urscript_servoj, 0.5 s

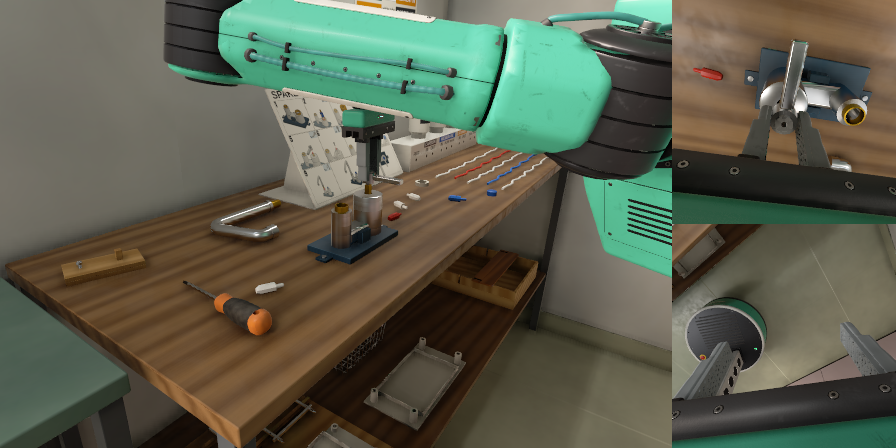R joints 1 114 14 103 117 -98 18, 442 -520 326, 0 0 -100, 0 -100 0, 110. L joints 104 49 -101 113 -81 85 87, 526 213 133, -2 -1 -100, -40 91 0, 25. Torso joints 597. Base. Camera -168 676 351, 81 -46 -36, -49 -87 1
servoj([0.0222, 1.9871, 0.2445, 1.8006, 2.0421, -1.7143, 0.3118]) # right
rq_move(0) # right
servoj([1.8081, 0.8470, -1.7713, 1.9711, -1.4100, 1.4867, 1.5161]) # left
rq_move(198) # left
set_torso([0.597])
set_base([0.000, 0.000, 0.0000])

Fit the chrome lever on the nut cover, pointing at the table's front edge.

servoj([1.7868, 0.8470, -1.7799, 1.9737, -1.4322, 1.4686, 1.5189]) # left
rq_move(255) # left
set_base([0.000, 0.000, 0.0002])
